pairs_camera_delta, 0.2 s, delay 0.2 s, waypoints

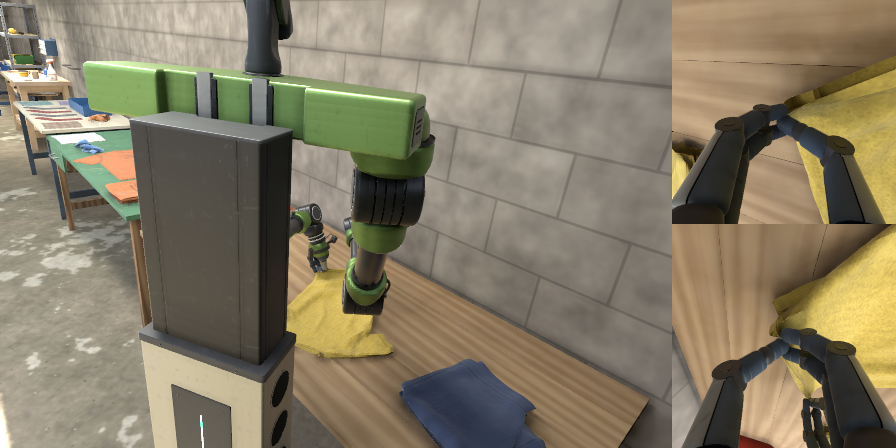R 107 160 1539, 0 83 55, -55 46 -70, 0, tips 0 -4 141, 12 5 144, -12 4 144. L -68 168 1618, -6 70 71, 61 59 -53, 0, tips 0 1 140, 12 -4 144, -12 -1 144. Base. Camera 850, 7 -92 -39

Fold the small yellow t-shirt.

R: position x=+31 y=+19 z=+1 rotation rx=-1.0 ry=+0.0 rz=-0.2 thumb thumb_x=+0 thumb_y=+18 thumb_z=-11 index index_x=+0 index_y=-14 index_z=-7 middle middle_x=+0 middle_y=-15 middle_z=-8 | L: position x=+32 y=+27 z=+5 rotation rx=-1.3 ry=-0.6 rz=+1.2 thumb thumb_x=+0 thumb_y=-17 thumb_z=-10 index index_x=+0 index_y=+17 index_z=-9 middle middle_x=+0 middle_y=+13 middle_z=-8 | base forward=+0 left=+0 turn_left=+0.0
